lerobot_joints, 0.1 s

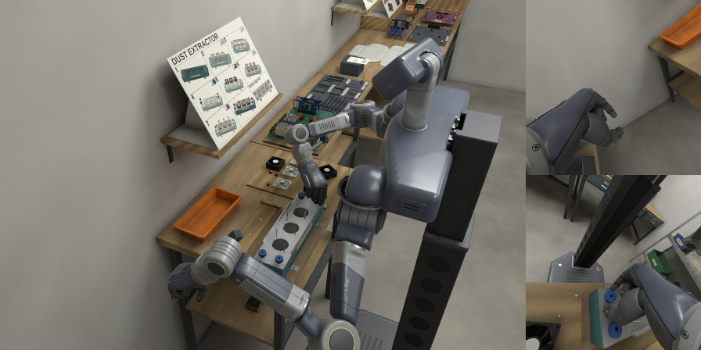R joints 48 70 -94 103 107 -92 -92, 310 -129 67, 0 0 -100, -84 54 0, 18, tips 15 24 124, 15 70 126, 6 44 74, -10 40 66, -21 39 60. L joints 93 59 -61 101 66 -84 -7, 419 465 153, -1 0 -100, -100 1 1, 11, tips 15 -29 125, 15 -65 126, 7 -44 74, -10 -40 66, -21 -39 60. Torso joints 551. Base. Camera -69 1030 1064, 36 -72 -59, -90 -45 -1
{"right_j1.pos": 48.2, "right_j2.pos": 70.4, "right_j3.pos": -93.7, "right_j4.pos": 102.5, "right_j5.pos": 107.0, "right_j6.pos": -92.0, "right_j7.pos": -91.7, "right_grip.pos": 19, "right_thumb_x.pos": 14.6, "right_thumb_y.pos": 23.8, "right_thumb_z.pos": 123.9, "right_index_x.pos": 15.0, "right_index_y.pos": 70.0, "right_index_z.pos": 125.6, "right_middle_x.pos": 6.3, "right_middle_y.pos": 43.6, "right_middle_z.pos": 74.5, "right_ring_x.pos": -9.6, "right_ring_y.pos": 39.9, "right_ring_z.pos": 66.1, "right_little_x.pos": -20.9, "right_little_y.pos": 39.2, "right_little_z.pos": 59.6, "left_j1.pos": 92.8, "left_j2.pos": 59.2, "left_j3.pos": -61.1, "left_j4.pos": 101.1, "left_j5.pos": 65.5, "left_j6.pos": -83.9, "left_j7.pos": -7.4, "left_grip.pos": 11, "left_thumb_x.pos": 15.5, "left_thumb_y.pos": -28.8, "left_thumb_z.pos": 124.6, "left_index_x.pos": 15.3, "left_index_y.pos": -65.3, "left_index_z.pos": 125.9, "left_middle_x.pos": 6.6, "left_middle_y.pos": -43.6, "left_middle_z.pos": 73.8, "left_ring_x.pos": -10.0, "left_ring_y.pos": -40.0, "left_ring_z.pos": 66.1, "left_little_x.pos": -21.4, "left_little_y.pos": -38.9, "left_little_z.pos": 59.5, "t1.pos": 551.2, "forward.pos": 0.0, "left.pos": 0.0, "turn_left.pos": 0.0}

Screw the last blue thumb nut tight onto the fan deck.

{"right_j1.pos": 48.3, "right_j2.pos": 70.4, "right_j3.pos": -93.8, "right_j4.pos": 102.5, "right_j5.pos": 106.9, "right_j6.pos": -92.0, "right_j7.pos": -91.7, "right_grip.pos": 18, "right_thumb_x.pos": 14.6, "right_thumb_y.pos": 25.3, "right_thumb_z.pos": 124.4, "right_index_x.pos": 15.0, "right_index_y.pos": 67.3, "right_index_z.pos": 125.6, "right_middle_x.pos": 6.1, "right_middle_y.pos": 43.8, "right_middle_z.pos": 73.9, "right_ring_x.pos": -9.6, "right_ring_y.pos": 39.9, "right_ring_z.pos": 66.2, "right_little_x.pos": -20.7, "right_little_y.pos": 39.2, "right_little_z.pos": 59.6, "left_j1.pos": 92.8, "left_j2.pos": 59.2, "left_j3.pos": -61.2, "left_j4.pos": 101.1, "left_j5.pos": 65.5, "left_j6.pos": -83.9, "left_j7.pos": -7.4, "left_grip.pos": 11, "left_thumb_x.pos": 16.0, "left_thumb_y.pos": -28.9, "left_thumb_z.pos": 124.4, "left_index_x.pos": 15.2, "left_index_y.pos": -65.2, "left_index_z.pos": 125.8, "left_middle_x.pos": 6.5, "left_middle_y.pos": -43.8, "left_middle_z.pos": 74.0, "left_ring_x.pos": -10.1, "left_ring_y.pos": -39.9, "left_ring_z.pos": 66.1, "left_little_x.pos": -20.7, "left_little_y.pos": -39.1, "left_little_z.pos": 59.6, "t1.pos": 551.2, "forward.pos": 0.1, "left.pos": -0.1, "turn_left.pos": 0.0}
